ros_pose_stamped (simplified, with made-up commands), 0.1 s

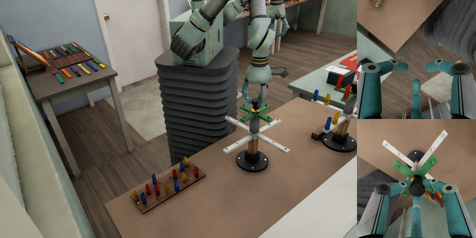R 376 -309 313, 0 0 -100, -37 -93 0, 29, tips 0 -21 146, 20 12 146, -19 11 146. L 349 178 414, 0 0 -100, -70 -71 0, 38, tips 0 27 132, 23 -13 132, -23 -13 132. Base. Camera 528 -1191 829, -41 72 -55, 90 43 -10
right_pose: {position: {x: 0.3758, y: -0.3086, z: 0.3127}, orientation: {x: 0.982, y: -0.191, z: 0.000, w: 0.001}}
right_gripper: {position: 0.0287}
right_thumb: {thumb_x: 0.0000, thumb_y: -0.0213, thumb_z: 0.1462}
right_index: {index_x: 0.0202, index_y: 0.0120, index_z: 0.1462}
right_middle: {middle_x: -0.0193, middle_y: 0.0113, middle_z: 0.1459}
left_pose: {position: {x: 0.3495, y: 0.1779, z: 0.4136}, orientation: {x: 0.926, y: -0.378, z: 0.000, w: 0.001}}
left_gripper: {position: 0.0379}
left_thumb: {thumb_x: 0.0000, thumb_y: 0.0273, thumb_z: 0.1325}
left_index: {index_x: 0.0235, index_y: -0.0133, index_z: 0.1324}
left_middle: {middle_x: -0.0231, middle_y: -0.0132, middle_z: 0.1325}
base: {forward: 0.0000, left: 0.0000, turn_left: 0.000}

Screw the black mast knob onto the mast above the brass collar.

right_pose: {position: {x: 0.3761, y: -0.3084, z: 0.3078}, orientation: {x: 0.982, y: -0.191, z: 0.001, w: 0.001}}
right_gripper: {position: 0.0138}
right_thumb: {thumb_x: 0.0000, thumb_y: -0.0069, thumb_z: 0.1400}
right_index: {index_x: 0.0012, index_y: -0.0002, index_z: 0.1361}
right_middle: {middle_x: -0.0019, middle_y: 0.0014, middle_z: 0.1367}
left_pose: {position: {x: 0.3495, y: 0.1780, z: 0.4136}, orientation: {x: 0.926, y: -0.378, z: 0.000, w: 0.001}}
left_gripper: {position: 0.0376}
left_thumb: {thumb_x: 0.0000, thumb_y: 0.0280, thumb_z: 0.1324}
left_index: {index_x: 0.0230, index_y: -0.0132, index_z: 0.1324}
left_middle: {middle_x: -0.0232, middle_y: -0.0133, middle_z: 0.1324}
base: {forward: 0.0000, left: -0.0001, turn_left: 0.000}
